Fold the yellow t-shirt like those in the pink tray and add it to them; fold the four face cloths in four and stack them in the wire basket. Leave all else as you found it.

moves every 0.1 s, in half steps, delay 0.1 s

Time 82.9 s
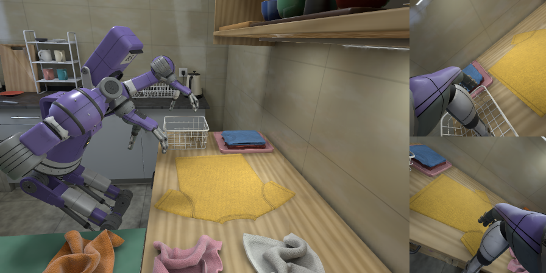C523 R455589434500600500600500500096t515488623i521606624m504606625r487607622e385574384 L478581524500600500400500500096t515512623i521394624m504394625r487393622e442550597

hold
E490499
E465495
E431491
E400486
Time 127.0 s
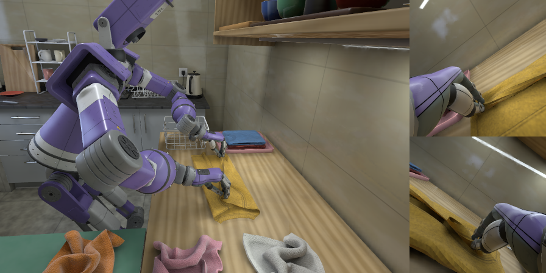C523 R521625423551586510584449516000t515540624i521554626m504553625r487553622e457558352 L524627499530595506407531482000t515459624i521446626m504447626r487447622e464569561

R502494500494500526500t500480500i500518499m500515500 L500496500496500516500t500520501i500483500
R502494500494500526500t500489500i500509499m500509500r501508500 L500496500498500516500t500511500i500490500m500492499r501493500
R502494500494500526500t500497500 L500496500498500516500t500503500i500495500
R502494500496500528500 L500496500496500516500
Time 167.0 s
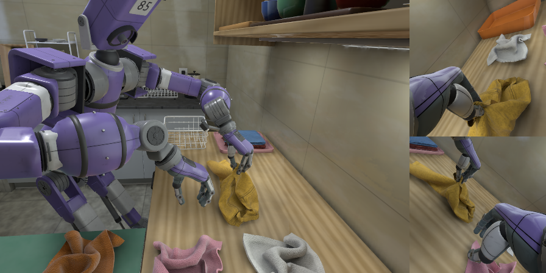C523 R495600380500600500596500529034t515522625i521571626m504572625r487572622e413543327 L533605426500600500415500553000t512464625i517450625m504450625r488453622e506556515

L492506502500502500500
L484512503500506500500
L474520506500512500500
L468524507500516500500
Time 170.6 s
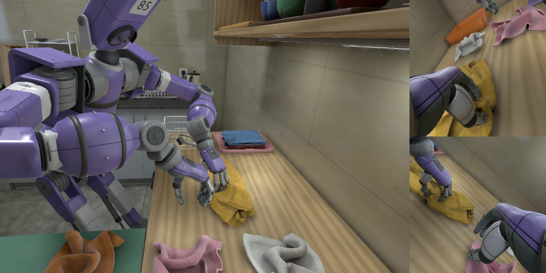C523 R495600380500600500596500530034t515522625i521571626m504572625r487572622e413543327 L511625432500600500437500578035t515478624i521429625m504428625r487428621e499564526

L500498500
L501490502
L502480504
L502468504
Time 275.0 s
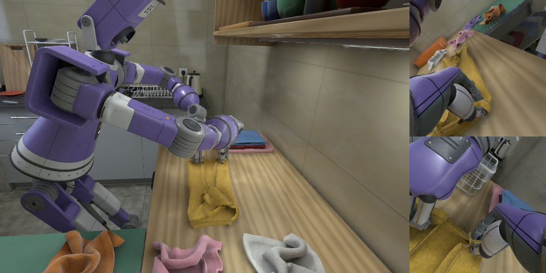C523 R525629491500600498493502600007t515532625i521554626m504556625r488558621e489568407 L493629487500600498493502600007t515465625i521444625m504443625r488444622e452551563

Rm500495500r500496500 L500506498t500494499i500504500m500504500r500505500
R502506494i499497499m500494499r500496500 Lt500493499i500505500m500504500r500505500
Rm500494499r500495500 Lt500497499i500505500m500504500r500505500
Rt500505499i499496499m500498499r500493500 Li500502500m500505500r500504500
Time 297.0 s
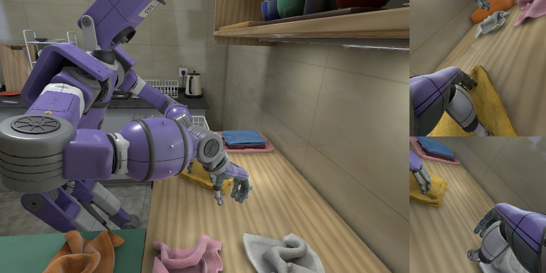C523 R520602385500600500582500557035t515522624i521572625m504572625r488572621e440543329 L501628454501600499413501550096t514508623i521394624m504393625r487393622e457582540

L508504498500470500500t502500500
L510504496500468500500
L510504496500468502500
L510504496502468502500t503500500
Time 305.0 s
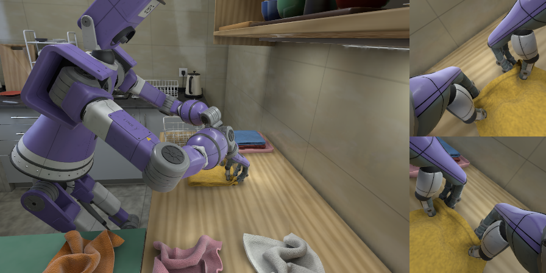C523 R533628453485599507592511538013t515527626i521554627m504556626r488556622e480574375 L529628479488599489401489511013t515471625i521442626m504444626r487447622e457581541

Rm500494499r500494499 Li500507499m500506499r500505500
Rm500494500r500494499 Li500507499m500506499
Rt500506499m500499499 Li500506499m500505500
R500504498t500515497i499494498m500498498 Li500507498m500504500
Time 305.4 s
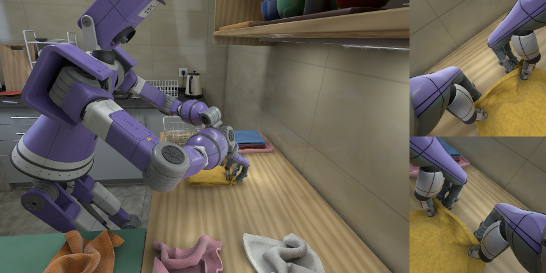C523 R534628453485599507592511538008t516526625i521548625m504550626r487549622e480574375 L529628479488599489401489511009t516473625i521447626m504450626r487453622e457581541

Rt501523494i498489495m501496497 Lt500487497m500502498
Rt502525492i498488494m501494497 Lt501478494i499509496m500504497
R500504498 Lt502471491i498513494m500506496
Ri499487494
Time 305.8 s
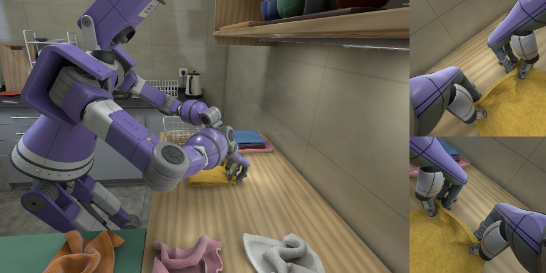C523 R533628453485599507592511538003t516531624i523547624m504550625r487548622e480574375 L529628479488599489401489511005t516470625i521450625m504451625r487453622e457581541

Rt501524492i495489495m500493497
R498504498498500502500 L498506502502500502500m502507497
R496504496 L496506502i500514494
R496504496498500504500t502524492i494490496m501493497 L494506502500500504500
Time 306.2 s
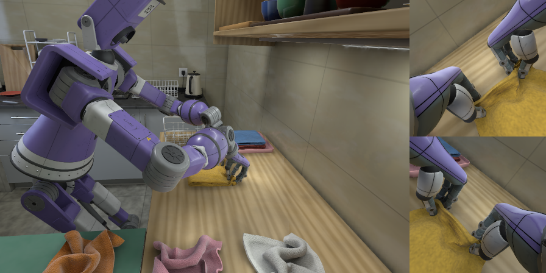C523 R533628453485599507592512538001t516531624i525545624m503549625r487548622e480574375 L529628479487599489401489511004t515468625i520449625m504450626r487453622e457581541

R494504496498500504500 L492506502500500504500m500508496
R494504496498500504500m501493497 L492506502502500506500
R494504496498500504500 L492506502502500506500t501475491
R496504494496500506500m501493497 L494506502500500506500
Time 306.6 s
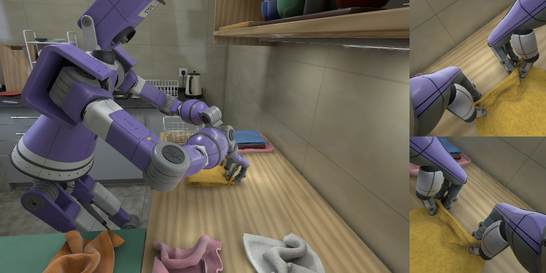C523 R532628453482598506592514538001t516531625i525545624m504549625r487548622e480574375 L528628479484598490402486511004t516468625i522449626m504451626r487452622e458581541

R496504496496500506500 L494506502500500508500i498515494
R494504496496500508500e508490504 L494506502503500510500
R494504496497500510500t502525491 L494506502503500510500t501474491m501508496
R496504496495500510500 L492506502503500512500t500473490m501509496
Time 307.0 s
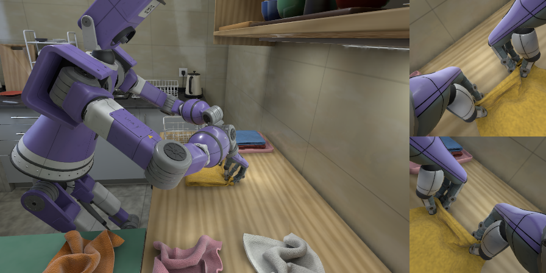C523 R531628452477597504591520537001t516531625i525545624m504548626r487548622e481572376 L527628480479597490403480511003t517469625i526451625m504451626r487452622e459580540

R498504496493500512500 L494504502503500514500
R498504496493500518500 L494504502503500518500t500472490r500501499
R496504496493500518500 L496504502503500520500
R498502498495500510500 L496504502
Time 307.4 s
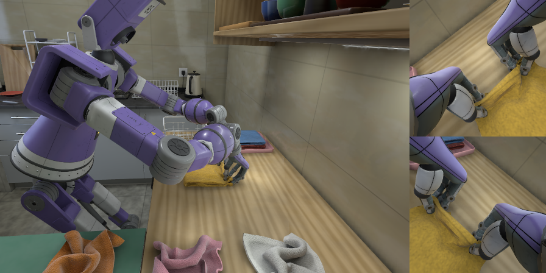C523 R530629452466594499587532536001t516531625i525545624m505548625r487547621e484571380 L525629480467594492406468510003t517469625i527452625m504451626r487453622e462579537

R498500498 L496502502500500504500
hold
hold
hold
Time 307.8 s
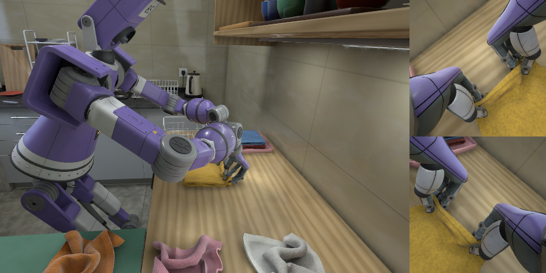C523 R529629451464593498587534536001t515531625i525545624m505548625r487547621e484570380 L525629480465593491406466510003t517470625i527452625m504451626r487453622e462579537

hold
hold
hold
hold
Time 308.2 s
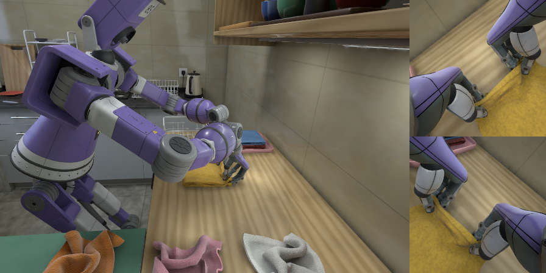C523 R529629451464593498587534536001t515531625i525545624m505548625r487547621e484570380 L525629480465593492406466510003t517470625i527452625m504452626r487453622e462579537

R498488496502500496500 L498488502500502496500
R496470494503500490500 L496472504499502490500
R496452492507500484500m500493496 L494452504499500482500
R496436494509500480500 L494436506497500476500
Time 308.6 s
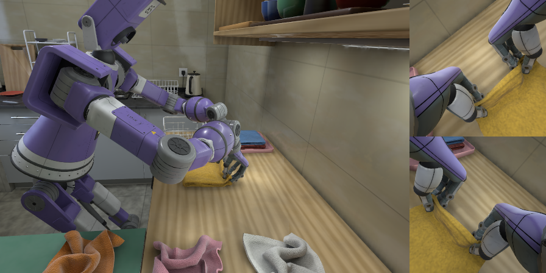C523 R529625451469595500589529536001t515531625i525545624m504548625r487547621e483570378 L524625480470595491405471511003t517469625i527452625m504452626r487453622e462578538

R500422496511498477500 L498422504497500474500
R504420498509498478500 L502420504497500476500e495476528
R504448498505500486500 L504448504499500486500
hold
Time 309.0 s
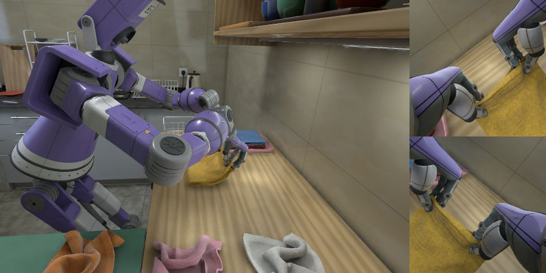C523 R529609450485599506592511538000t515531625i525545624m503547625r487547621e482566370 L525609481488599489401489511003t517469625i527452625m504451626r487453622e459574546

L500498502500500500500
hold
L500500502
hold
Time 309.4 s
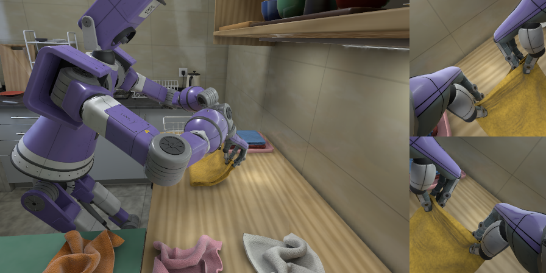C523 R530609450485599507592511538000t515531625i525545624m503547625r487547621e482566370 L525609481488599489401489511003t517469625i527452625m504451626r487453622e459574546

hold
hold
R510464499504500492500e501482490 L510464501499500490500
R518428499509500482500e503470482 L518428503499500480500
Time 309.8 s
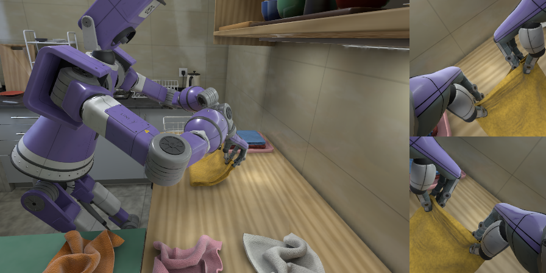C523 R530606450487599508592509538000t515531625i525545624m503547625r487547621e482564369 L526606481490599489401491511003t517469625i527452625m504451626r487453622e459573546

R524412497511500477500 L524412503497500474500
R528414499509500478500 L526416503497500476500
R536416500509500478500 L534416504499500476500
R540420500509500478500 L540418504499500476500
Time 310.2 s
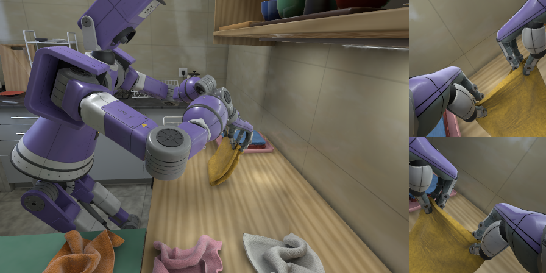C523 R536590451502599514592493538000t515531624i525545624m503547625r487547621e482560366 L531590481506599487401507511003t517469625i527451625m504451626r487453622e461570547

R540428498507500482500 L540428504497500480500
R540438498507500484500 L538438504497500482500
R536450500505498486500 L534452502499500484500
R526466501503500490500 L528464503499500488500
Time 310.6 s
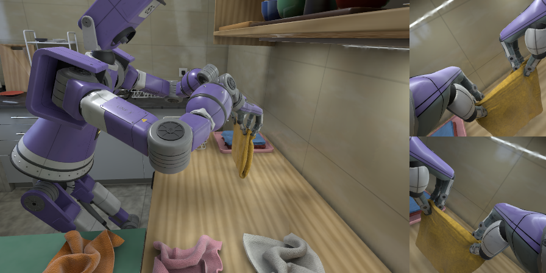C523 R544576451515597519590479537000t515532624i525545624m503547625r487547621e484556366 L540576481520597486403521511003t517469625i527451625m504451626r487453622e464565546

R514482499 L516482503
R506494500502500498500 Le500490504
hold
hold
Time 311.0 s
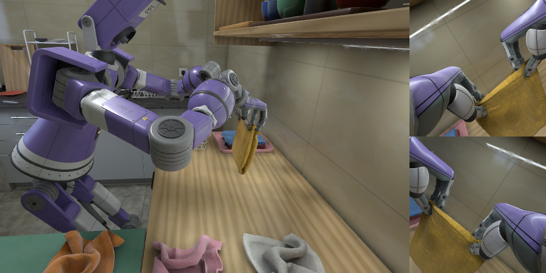C523 R547572451518596521590475537000t515532624i525545624m503547625r487547621e484555367 L543572481523596486404525511003t517469625i527451625m504451626r487453622e465563546

hold
L500500502
hold
hold
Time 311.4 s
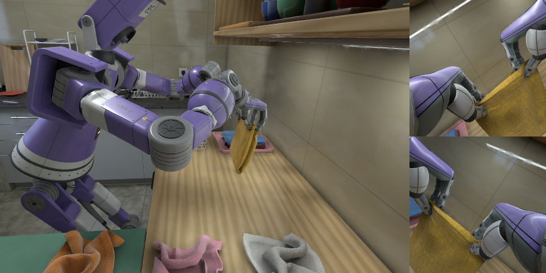C523 R547572451518596521590475537000t515532624i525545624m503547625r487547621e484555367 L543572481523596486404525511003t517469625i527451625m504451626r487453622e465563546

hold
hold
hold
hold
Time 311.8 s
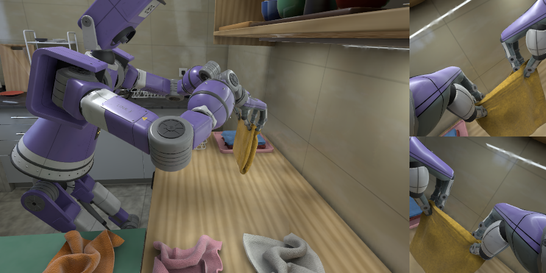C523 R547572451518596521590475537000t515532624i525545624m503547625r487547621e484555367 L543572481523596486404525511003t517469625i527451625m504451626r487453622e465563546

hold
hold
hold
hold
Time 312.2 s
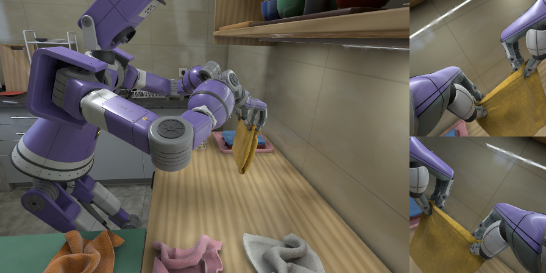C523 R547572451518596521590475537000t515532624i525545624m503547625r487547621e484555367 L543572481523596486404525511003t517469625i527451625m504451626r487453622e465563546

hold
hold
hold
hold
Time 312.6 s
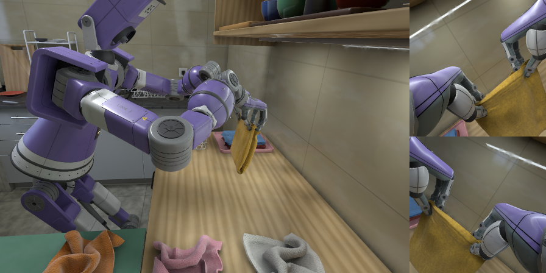C523 R547572451518596521590475537000t515532624i525545624m503547625r487547621e484555367 L543572481523596486404525511003t517469625i527451625m504451626r487453622e465563546

hold
hold
hold
hold
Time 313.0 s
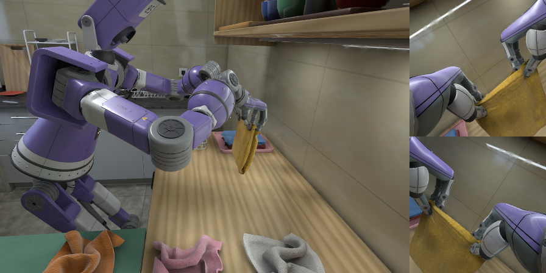C523 R547572451518596521590475537000t515532624i525545624m503547625r487547621e484555367 L543572481523596486404525511003t517469625i527451625m504451626r487453622e465563546

hold
hold
hold
hold
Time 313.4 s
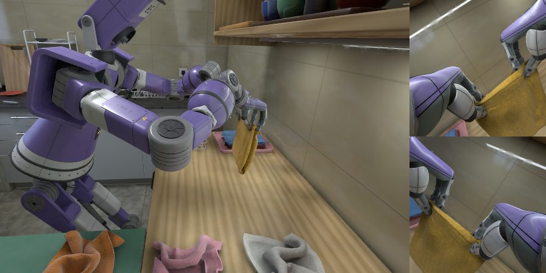C523 R547572451518596521590475537000t515532624i525545624m503547625r487547621e484555367 L543572481523596486404525511003t517469625i527451625m504451626r487453622e465563546

R504492498502500494500 L504492502500500494500
R508484500505500488500 L506484504497500486500
R510480499507500484500 L508478504497500482500
R510478499507500482500 L510476503497500480500
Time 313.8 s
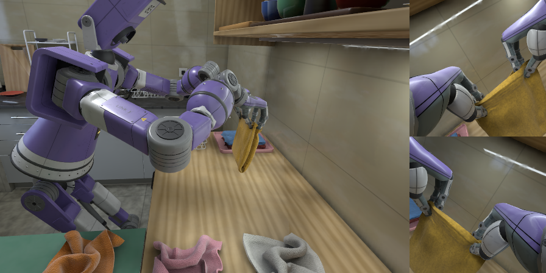C523 R548570451524594523588469536000t515532624i525545624m503547625r487547621e484555366 L544570482529594485405531510003t517469625i527451625m504451626r487453622e465563547

R510478499507498482500 L512476503499500480500
R510480499507498486500e494500490 L508482504499500482500
R506488500504500492500e498496492 L504488502
L502496502
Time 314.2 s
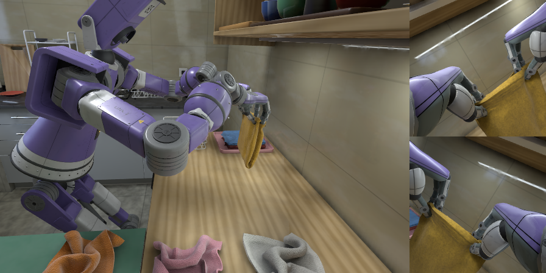C523 R550565451534590528583457535000t515532624i525545624m503547625r487547621e482556364 L546566482541590484410543510003t517469625i527451625m504451626r487453622e463565548

hold
hold
hold
B500502501
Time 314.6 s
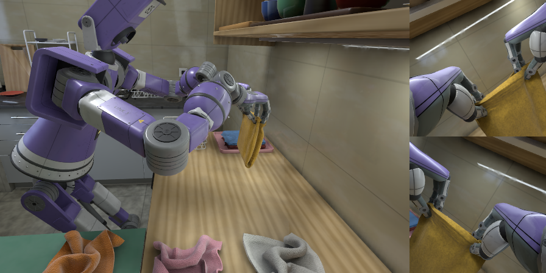C523 R550565451535590527583457534000t515532624i525545624m503547625r487547621e482556364 L546566482541590484410543510003t517469625i527451625m504451626r487453622e463565548

B502507503
B504513505
B505519508
B507525511
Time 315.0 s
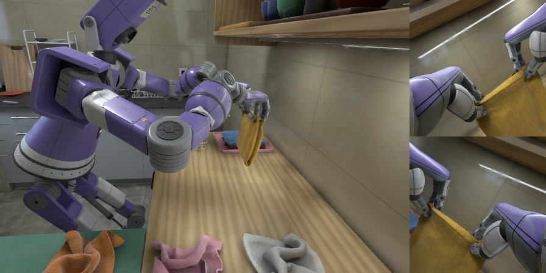C523 R551565458535590528583457535000t515532624i525545624m503547625r487547621e484556370 L546566489542590484410543509003t517469625i527451625m504451626r487453622e462565554

B508530512
B509532513
B509534514
B509535515
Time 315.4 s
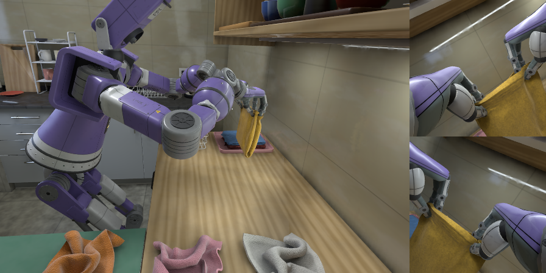C523 R553565476534590529582457538000t515532624i525545624m503547625r487547621e488556383 L547566506542590486410543506003t517469625i527451625m504451626r487453622e461565566

B509535515
B510534515
B509532513
B508529512
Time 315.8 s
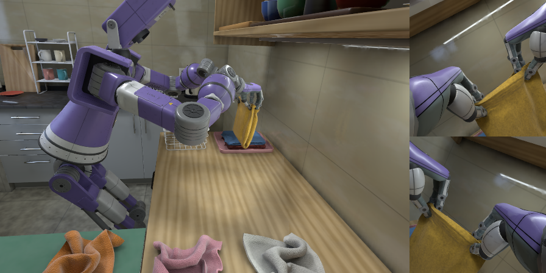C523 R554565498532590530580457542000t515532624i525545624m503547625r487547621e494556402 L547566528543590487410543502003t517469625i527451625m504451626r487453622e458565584

B506524510
B505518508
B504512505
B502506503
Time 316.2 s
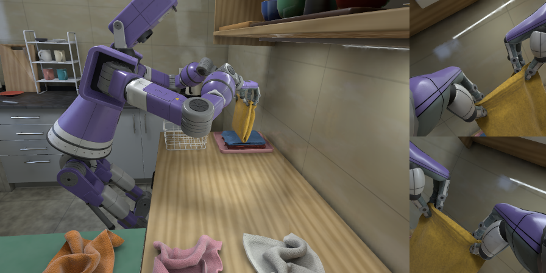C523 R554565513531590531579457544000t515532624i525545624m503547625r487547621e497556416 L546566542543589488410543499003t517469625i527451625m504451626r487453622e456565596

hold
hold
hold
hold
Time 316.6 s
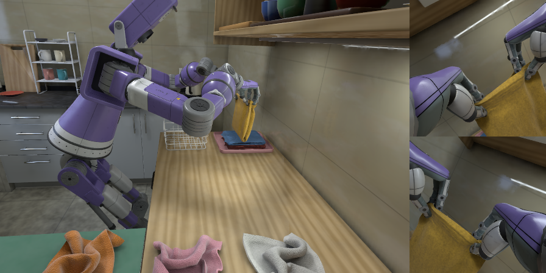C523 R554565513531590532579457544000t515532624i525545624m503547625r487547621e497556419 L546565543543590489410543499003t517469625i527451625m504451626r487453622e456565598

hold
hold
hold
R500500500 L500500500
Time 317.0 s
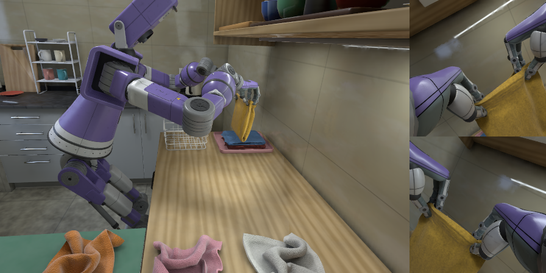C523 R554565513531590532579457544000t515532624i525545624m503547625r487547621e497556418 L546566543543590489410543499003t517469625i527451625m504451626r487453622e456565598

R504500502 L504500502
R510500507 L509500509
R517502511500502500500 L519500513500502500500
R525502518500504500500 L527502520500504500500
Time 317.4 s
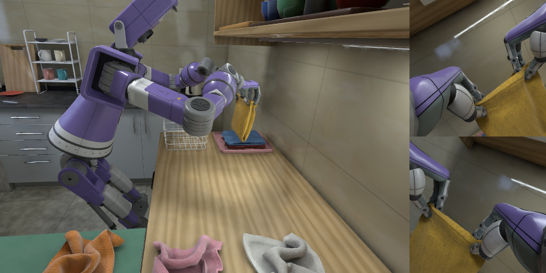C523 R556565514531590531579457544000t515532624i525545624m503547625r487547621e498556419 L547566544543590489410543499003t517469625i527451625m504451626r487453622e456565598

R530502522500504500500 L536502525500504500500
R536504525500504500500 L542502529500504500500
R540504527500504500500 L544502531500506500500
R540504529500504498500 L544502531500506498500
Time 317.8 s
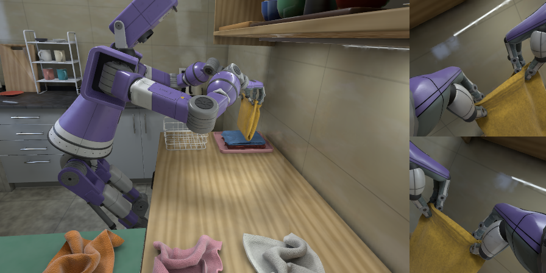C523 R562566519532590531580457542000t515532624i525545624m503547625r487547621e500556426 L555566549542590487410543502003t517469625i527451625m504451626r487453622e457563598

R540502531500506498500 L546502533500504498500
R540502529 L546504533500504498500
R540502529500504500500 L546502531500504500500
R540504529500506498500 L546502531500506500500
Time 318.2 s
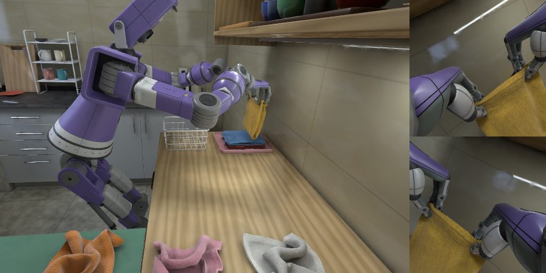C523 R571567526533590529581457539000t515532624i525545624m503547625r487547621e503555435 L565567556542590486410543505003t517469625i527451625m504451626r487453622e459562596

R540504527500506498500e509488543 L546502531
R540504527500504498500 L546502533500504498500
R538502527500504500500 L544502531500504498500
R534502525500504500500 L538502527500504498500
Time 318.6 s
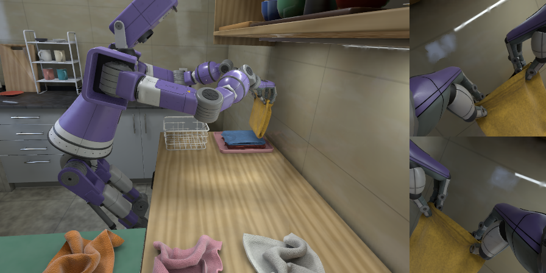C523 R580568532534590528583457536000t515532624i525545624m503547625r487547621e505553447 L575568563542590484410543508003t517469625i527451625m504451626r487453622e465558592

R529500520500504498500 L530502522500504500500
R521500514 L523500518
R514500507 L515500511
R506500502500502500500
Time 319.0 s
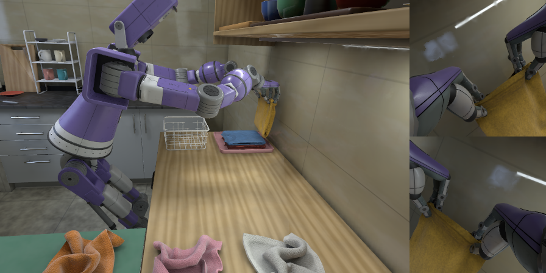C523 R585568536535589528583457534000t515532624i525545624m503547625r487547621e505552452 L580568566541590483410543510003t517469625i527451625m504451626r487453622e468555589

R502500500
hold
L500500502
hold
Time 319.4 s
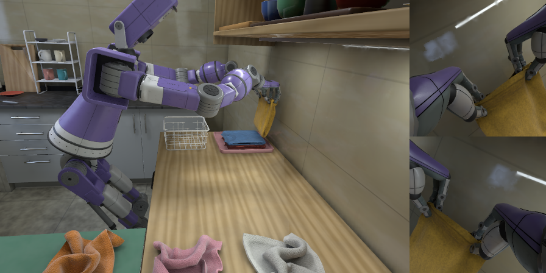C523 R585568536535589527584457534000t515532624i525545624m503547625r487547621e505551454 L581568566541590483410543510003t517469625i527451625m504451626r487453622e469555589

hold
L500500502
hold
hold
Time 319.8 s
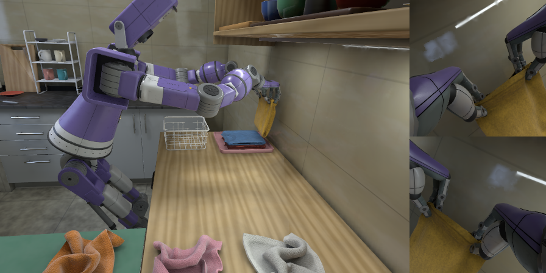C523 R585568536536589527584457534000t515532624i525545624m503547625r487547621e505551454 L581568566541590483410543510003t517469625i527451625m504451626r487453622e469555589

hold
hold
hold
hold
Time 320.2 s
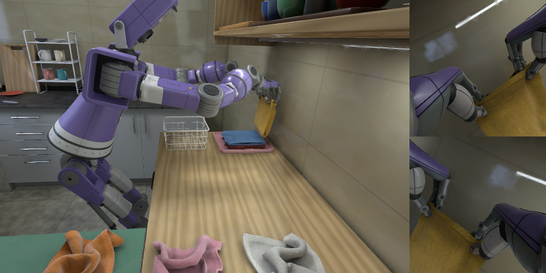C523 R585568536536589527584457534000t515532624i525545624m503547625r487547621e505551454 L581568566541590483410543510003t517469625i527451625m504451626r487453622e469555589

R502504500 L502504502
R504510500 L504510504
R504516502 L504516504
R504520502 L504520504e498502502
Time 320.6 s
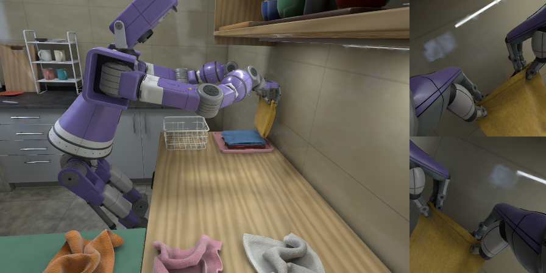C523 R586569536535589527584457534000t515532624i525545624m503547625r487547621e505552454 L581569567541590483410543510003t517469625i527451625m504451626r487453622e469555588

R504524502 L504524506
R502528502 L502526506
R500532502 L498532504
R494536500 L494534502
